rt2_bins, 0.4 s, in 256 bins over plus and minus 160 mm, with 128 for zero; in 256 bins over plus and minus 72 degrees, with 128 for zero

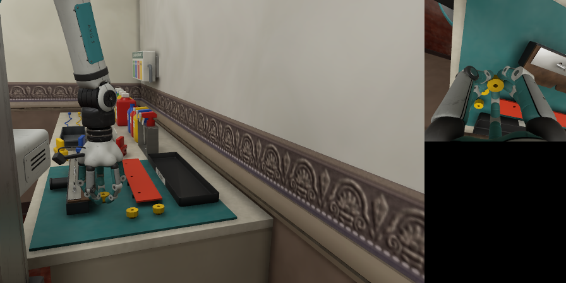R 318 -178 72, 1 0 -100, 92 -39 1, 24, tips 0 -18 146, 19 -5 146, 12 17 145, -12 17 146, -19 -6 145. Camera -502 -309 411, 96 -17 -23, -17 -99 3

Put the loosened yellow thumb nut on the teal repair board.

0 124 123 96 129 129 109 241 128 126 130 131 128 131 130 130 131 127 130 131 126 127 130
